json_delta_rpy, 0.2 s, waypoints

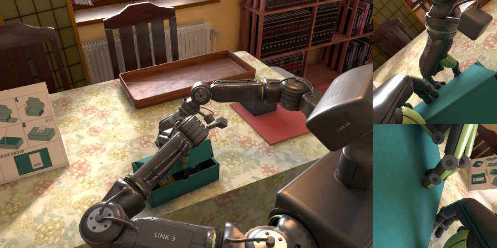R 593 33 809, 11 3 -99, 26 97 5, 28, tips 15 25 124, 23 68 125, 6 69 126, -10 40 66, -21 39 60. L 484 86 876, 13 -3 -99, -97 19 -13, 66, tips 15 -8 125, 24 -90 126, 6 -88 125, -10 -40 63, -21 -40 57. Base. Camera -143 529 1544, 64 -50 -58, -63 -77 -5

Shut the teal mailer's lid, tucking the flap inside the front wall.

{"right": {"position": {"x": -1.3, "y": 0.9, "z": -0.3}, "rotation": {"roll": -0.1, "pitch": 0.0, "yaw": 0.3}, "grip": 0.30, "thumb": {"thumb_x": 0.1, "thumb_y": 0.0, "thumb_z": 0.0}, "index": {"index_x": 0.0, "index_y": 0.2, "index_z": -0.1}, "middle": {"middle_x": -0.1, "middle_y": 1.0, "middle_z": 0.2}, "ring": {"ring_x": -0.1, "ring_y": -0.8, "ring_z": 0.5}, "little": {"little_x": 0.9, "little_y": -0.4, "little_z": 0.3}}, "left": {"position": {"x": 1.4, "y": -0.6, "z": -4.0}, "rotation": {"roll": -0.4, "pitch": -1.3, "yaw": -0.2}, "grip": 0.50, "thumb": {"thumb_x": 0.0, "thumb_y": -7.0, "thumb_z": 0.0}, "index": {"index_x": 0.0, "index_y": 3.0, "index_z": 0.0}, "middle": {"middle_x": 0.0, "middle_y": 3.0, "middle_z": 0.0}, "ring": {"ring_x": -0.1, "ring_y": 0.4, "ring_z": -0.1}, "little": {"little_x": 0.7, "little_y": 0.2, "little_z": 0.5}}, "base": {"forward": 0.0, "left": -0.2, "turn_left": 0.0}}
